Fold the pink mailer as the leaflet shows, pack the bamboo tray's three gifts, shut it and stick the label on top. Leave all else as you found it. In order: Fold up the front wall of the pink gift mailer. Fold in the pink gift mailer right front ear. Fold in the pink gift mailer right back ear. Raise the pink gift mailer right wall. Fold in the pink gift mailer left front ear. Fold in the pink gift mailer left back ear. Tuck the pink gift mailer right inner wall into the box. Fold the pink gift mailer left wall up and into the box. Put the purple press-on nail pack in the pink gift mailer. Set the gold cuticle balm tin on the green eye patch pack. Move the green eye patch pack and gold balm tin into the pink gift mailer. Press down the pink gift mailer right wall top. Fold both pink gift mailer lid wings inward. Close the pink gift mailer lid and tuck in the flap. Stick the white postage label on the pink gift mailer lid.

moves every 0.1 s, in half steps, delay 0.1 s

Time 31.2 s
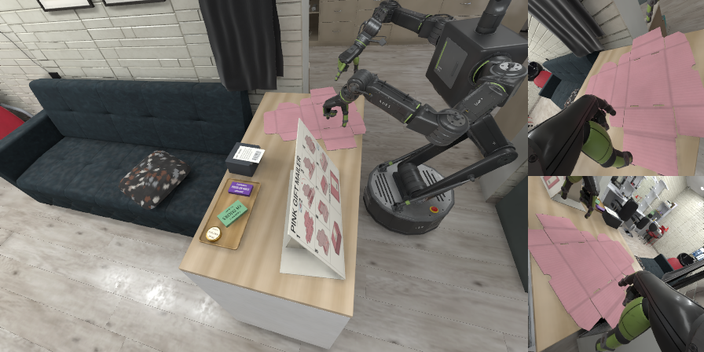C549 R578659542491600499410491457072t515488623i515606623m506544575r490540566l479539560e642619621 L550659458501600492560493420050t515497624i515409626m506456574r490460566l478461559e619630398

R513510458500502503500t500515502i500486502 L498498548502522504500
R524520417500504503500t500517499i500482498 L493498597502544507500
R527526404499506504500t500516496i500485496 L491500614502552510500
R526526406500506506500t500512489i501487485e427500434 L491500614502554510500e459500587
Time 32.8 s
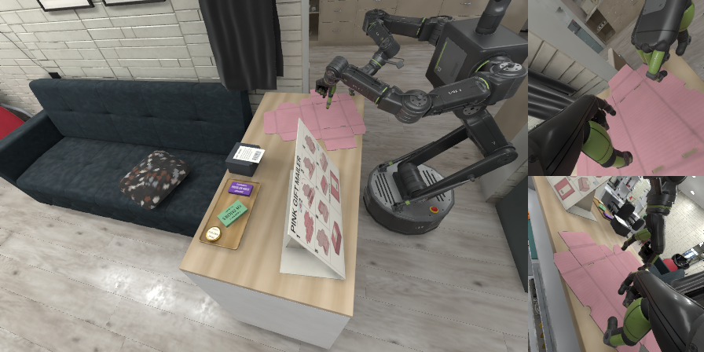C549 R586668511485599500408486462027t516517607i516576608m506544574r490540566l478539560e620620598 L545659496486599498504498400050t515497624i515409626m506456574r490460566l478461559e606630428

L503498500
hold
R501514498 L502520501
R501546496 L499558502
R500564494 L497582503
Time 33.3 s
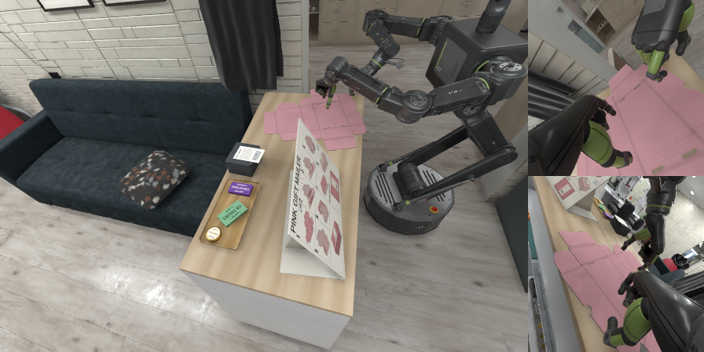C549 R587671511485599500409486462027t516517607i516576608m506544574r490540566l478539560e619623598 L545663496486599498504498400050t515497624i515409626m506456574r490460566l478461559e606633428

R498560496 L496586502500502500500
R498550499 L499574502
R500542500e500522497 L504556501
R500534500e500516497 L508540499
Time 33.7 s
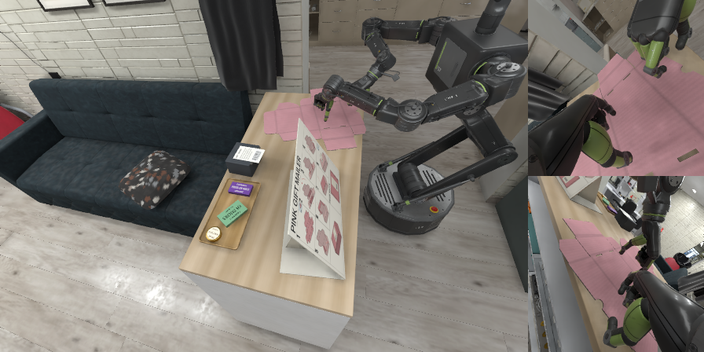C549 R586682511486599500408487462027t516517607i516576608m506544574r490540566l478539560e619630597 L544679497487599498504498400050t515497624i515409626m506456574r490460566l478461559e607640429

R497528500 L510536498500500500500
R497520500500502500500 L508540497
Rt501500500
R490514502 L503538497i504499501
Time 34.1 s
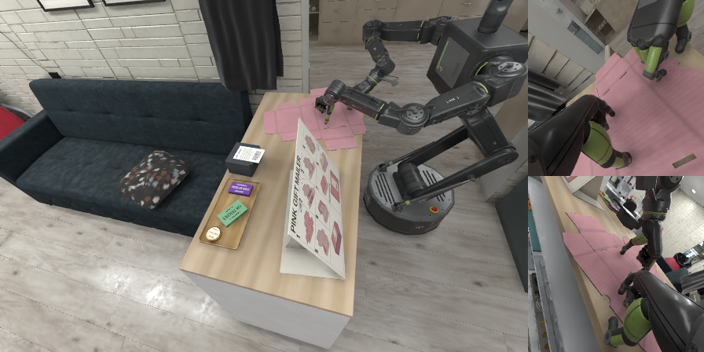C549 R586687510485599500408486462027t515518606i516576608m506544574r490540566l478539560e619632597 L545682497485599500504501400050t513498624i512410625m506456574r490460566l478461559e608643428

R483514501t502499501 Lt503499501i504498501
R477514502 Lt504499501i505498501
R476514503t502499501
R479514503 Lt505499500i506497500
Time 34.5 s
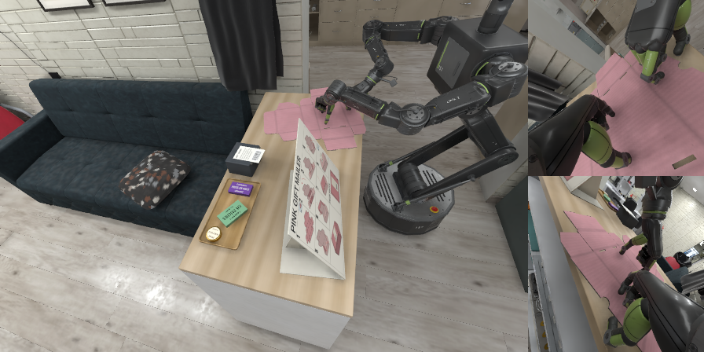C549 R584687510486599500408487463027t516518606i516576608m506544574r490540566l478539560e618632596 L546682497484599500504501400049t513498624i512411625m506456574r490460566l478461559e608643428

Li507497500
Lt505499500
Lt505499501i507498501
Lt505499501i507498501
Rt499501500 Lt505499501
hold
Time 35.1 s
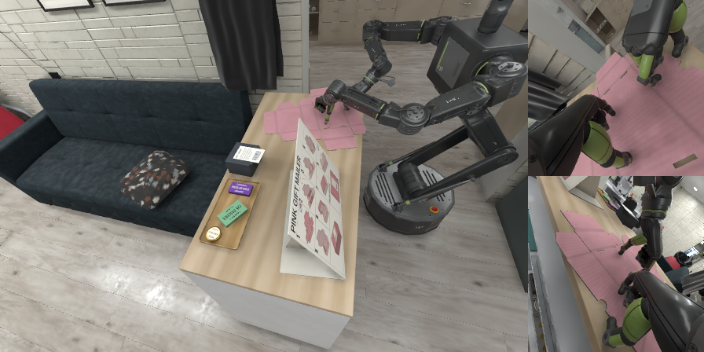C549 R583687510486599500408487463028t517517607i516576608m506544574r490540566l478539560e618632596 L545682497484599500505501400050t514497625i515409625m506456574r490460566l478461559e608643428

Lt506498500
hold
R490512502 Li506498501
R486508501t498501500
R485500503
R485494503498500506500t498502499
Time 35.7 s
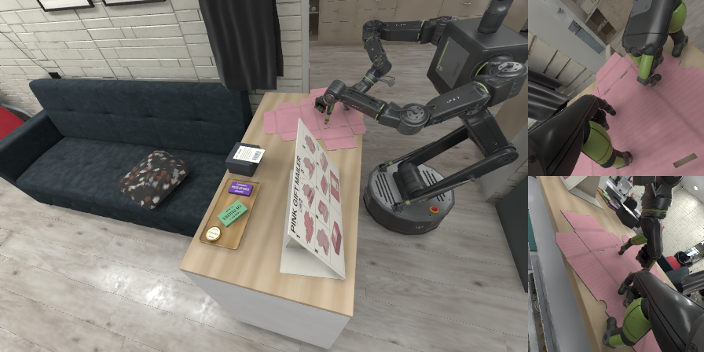C549 R582687510486599500408487463029t517516607i516576608m506544574r490540566l478539560e618632596 L545682497484599501505501400050t515497624i515409625m506456574r490460566l478461559e608643428

R485486503498500509500
R485476503496500510500t497504498
R483464501494500513500t496505498 Lt506498501
R477456502494500516500t495506497e505482510
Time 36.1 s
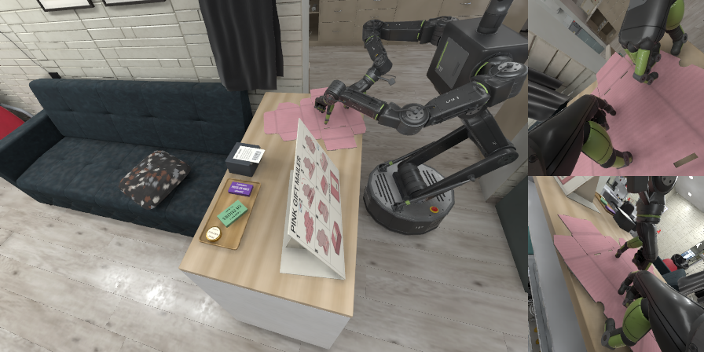C549 R582683510480598497409481463031t518514609i516576608m506544574r490540566l478539560e619631598 L545682497484599501505501400050t515497624i515409625m506456574r490460566l478461559e608643428

R469454502493500518500t495507496e506482511
R461454503493502520500t495508496e506490511
R470460501495502515500t495509495e503490508
R506472500t500501499e502486501 Lt505499501i503500501
